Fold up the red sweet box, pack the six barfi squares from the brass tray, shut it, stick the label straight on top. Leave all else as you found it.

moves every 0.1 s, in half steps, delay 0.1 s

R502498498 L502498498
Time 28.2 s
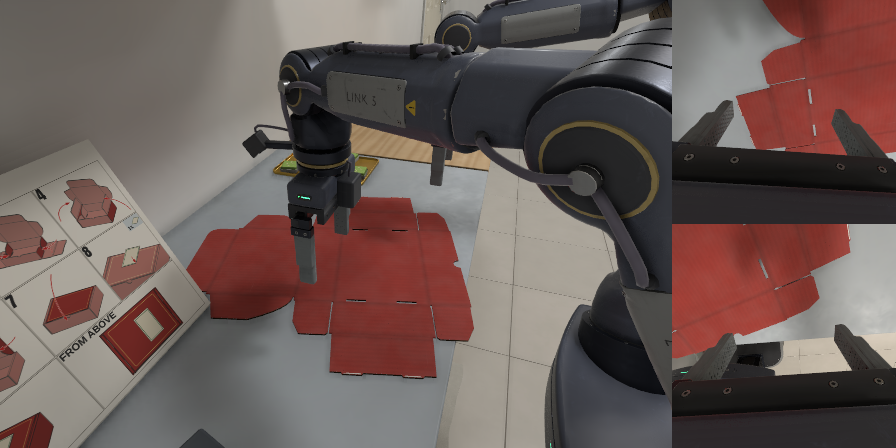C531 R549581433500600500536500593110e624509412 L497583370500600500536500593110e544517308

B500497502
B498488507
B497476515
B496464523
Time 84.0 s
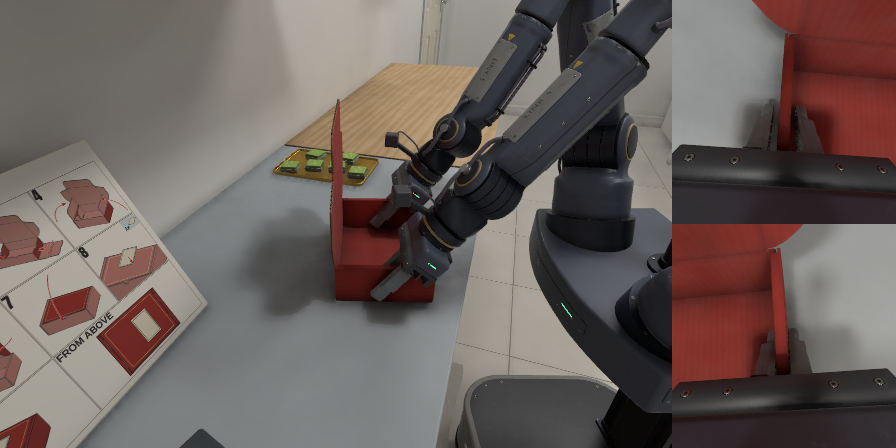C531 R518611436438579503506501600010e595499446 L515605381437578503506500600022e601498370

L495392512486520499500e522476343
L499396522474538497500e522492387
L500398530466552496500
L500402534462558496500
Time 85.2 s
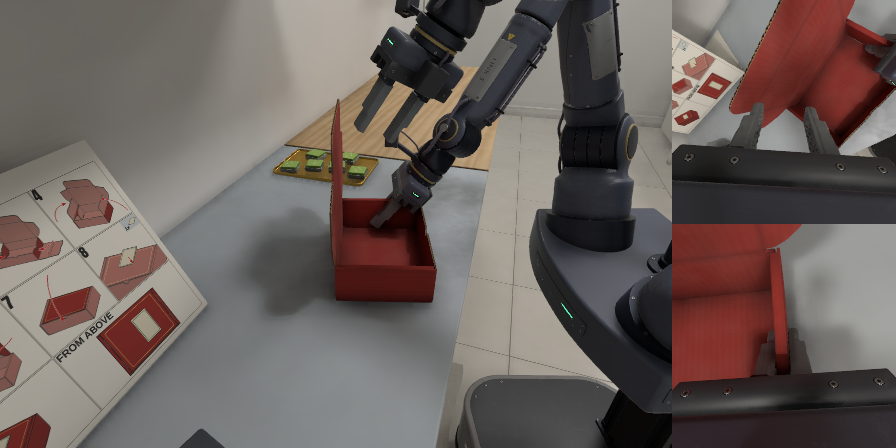C531 R518611436438579503506501600010e595499446 L512546398450587506584546528044e599496345

L427478526466550496500
L451494515480530499500
hold
hold
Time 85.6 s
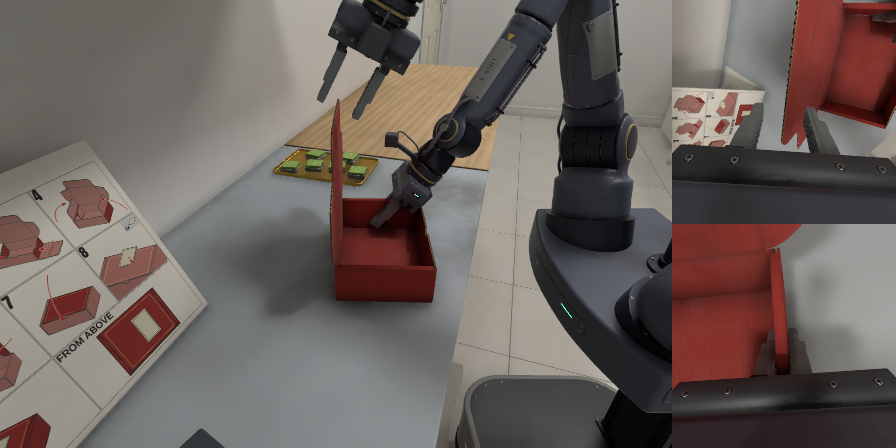C531 R518611436438579503506501600010e595499446 L501542403454589503589546494044e588501353

hold
hold
L494520500
L492540498500498500500
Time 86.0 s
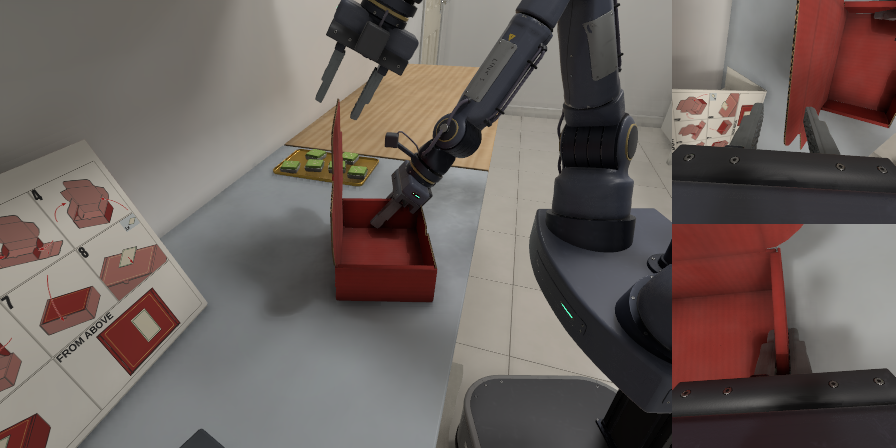C531 R518611436438579503505500600009e595499445 L501542402454589503588546494044e588501353

L490552497
L492548498500498500460
L502530498500498500460
L512514499500500500460
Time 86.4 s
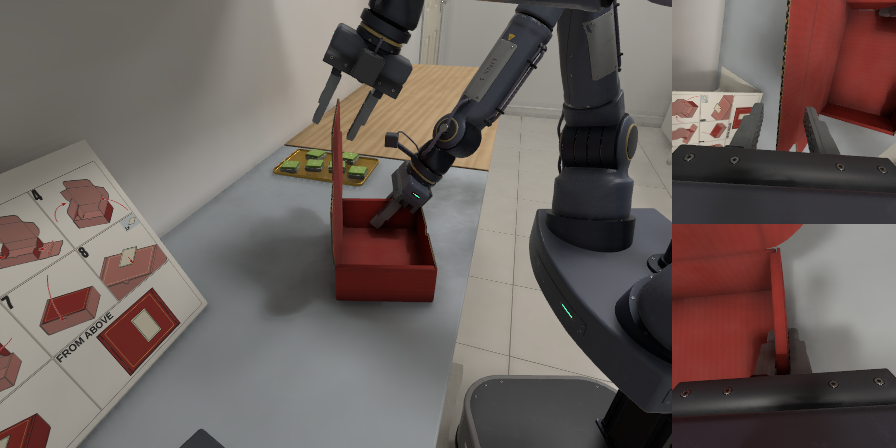C531 R518611436438579503506501600010e595499446 L499552402454589502589546496043e588501352

L518504499500500502464
L518506499
L516506501500500500500
L506504500500500502500
